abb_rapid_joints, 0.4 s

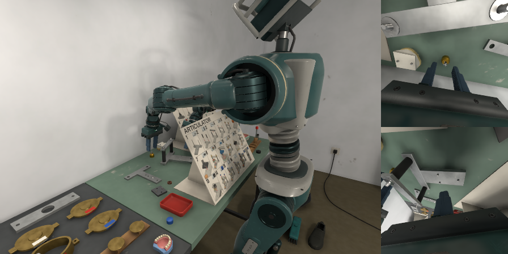R joints 64 36 -88 101 -100 51 120, 432 -19 80, 4 54 -84, -85 -42 -31, 0. L joints 81 0 -111 41 -86 64 -137, 611 45 55, 13 1 -99, 0 100 1, 38. Torso joints 484. Base. Camera -141 768 510, 54 -78 -32, -82 -57 -1
T_ROB_R: MoveAbsJ [64.5,35.8,-87.7,100.9,-99.7,51.2,120.4], vmax, fine, tool0;
T_ROB_R: g_MoveTo 0.0;
T_ROB_L: MoveAbsJ [80.7,0.2,-110.6,40.5,-86.1,64.1,-137.3], vmax, fine, tool0;
T_ROB_L: g_MoveTo 37.8;
Set_torso [484.4];
Set_base [0.0,0.0,0.0];

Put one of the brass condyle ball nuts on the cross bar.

T_ROB_R: MoveAbsJ [64.5,35.8,-87.7,100.9,-99.8,51.2,120.4], vmax, fine, tool0;
T_ROB_L: MoveAbsJ [75.6,-2.9,-110.3,32.3,-86.0,61.3,-142.2], vmax, fine, tool0;
Set_base [-0.1,0.2,0.0];
